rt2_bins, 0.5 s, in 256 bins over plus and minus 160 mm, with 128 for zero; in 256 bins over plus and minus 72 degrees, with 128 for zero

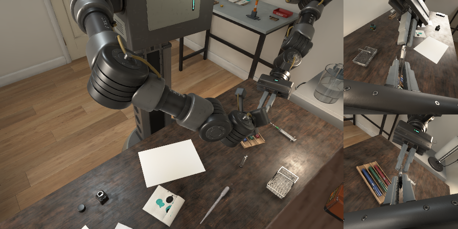R 519 73 176, -28 85 -45, 60 52 61, 9. L 498 133 156, 36 -82 -44, -93 -36 -9, 11. Base. Camera 823 -438 707, -60 37 -71, 52 85 0

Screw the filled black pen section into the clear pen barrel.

0 129 127 128 128 128 128 255 128 128 128 128 128 128 255 128 128 128
